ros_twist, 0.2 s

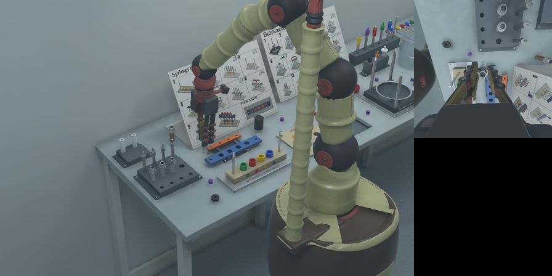R 508 134 159, 0 0 -100, 100 4 0, 22. Base. Camera -969 1108 1460, 67 -45 -59, -56 -83 -1

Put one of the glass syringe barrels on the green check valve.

twist: {linear: {x: -0.155, y: -0.168, z: 0.023}, angular: {x: 0.00, y: 0.00, z: 0.00}}
gripper: {position: 0.000}
cmd_vel: {linear: {x: 0.000, y: 0.000}, angular: {z: 0.00}}
